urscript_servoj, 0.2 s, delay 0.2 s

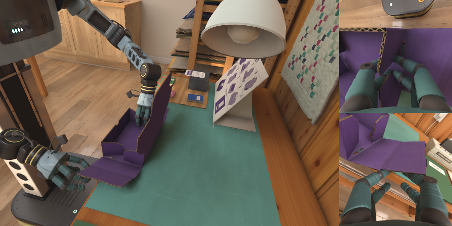R joints -27 50 -42 118 -61 -45 159, 348 -206 727, 88 7 -48, 30 -85 43, 23, tips 18 -20 131, 19 20 131, -19 19 131, -19 -19 131. L joints 33 38 -59 94 64 -68 -50, 428 104 720, -1 -38 -93, 3 93 -38, 0, tips 18 2 129, 19 -12 132, -19 -12 131, -19 2 129. Torso joints 678. Base. Camera 642 -495 1246, -14 79 -59, 97 22 7
servoj([-0.4791, 0.8678, -0.7294, 2.0674, -1.0703, -0.7862, 2.7666]) # right
rq_move(201) # right
set_thumb([0.018, -0.020, 0.131]) # right
set_index([0.019, 0.020, 0.131]) # right
set_middle([-0.019, 0.019, 0.131]) # right
set_ring([-0.019, -0.019, 0.131]) # right
servoj([0.5716, 0.6654, -1.0276, 1.6320, 1.1231, -1.1856, -0.8804]) # left
rq_move(255) # left
set_thumb([0.018, 0.002, 0.129]) # left
set_index([0.019, -0.012, 0.132]) # left
set_middle([-0.019, -0.012, 0.131]) # left
set_ring([-0.019, 0.002, 0.129]) # left
set_torso([0.678])
set_base([0.000, 0.000, 0.0000])

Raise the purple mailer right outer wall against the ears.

servoj([-0.5139, 1.1125, -0.5309, 2.3136, -0.4885, -0.6242, 2.7399]) # right
rq_move(167) # right
set_thumb([0.018, -0.027, 0.131]) # right
set_index([0.019, 0.027, 0.132]) # right
set_middle([-0.019, 0.026, 0.131]) # right
set_ring([-0.019, -0.026, 0.131]) # right
servoj([0.5685, 0.6528, -1.0349, 1.6102, 1.1161, -1.1764, -0.8862]) # left
set_thumb([0.019, -0.002, 0.127]) # left
set_index([0.019, 0.004, 0.126]) # left
set_middle([-0.019, 0.002, 0.125]) # left
set_ring([-0.019, -0.005, 0.125]) # left
set_torso([0.677])
set_base([0.000, 0.000, 0.0002])
